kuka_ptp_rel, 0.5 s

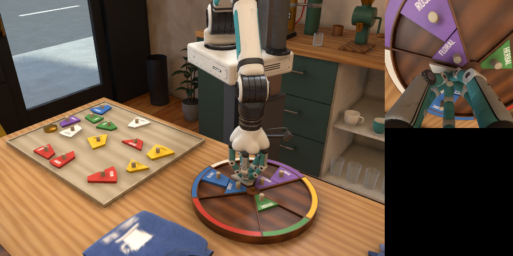R joints -65 45 94 0 41 58, 300 521 53, 0 0 -100, 99 12 0, 8, tips 0 -10 146, 11 -4 146, 8 11 146, -7 10 147, -10 -3 147. Torso joints 758. Base. Camera 803 1179 637, -40 -79 -47, -88 47 -3

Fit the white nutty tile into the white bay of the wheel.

PTP_REL {A1 -0.06, A2 1.43, A3 -0.90, A4 0.00, A5 -0.53, A6 0.07}
GRIP(0.0)
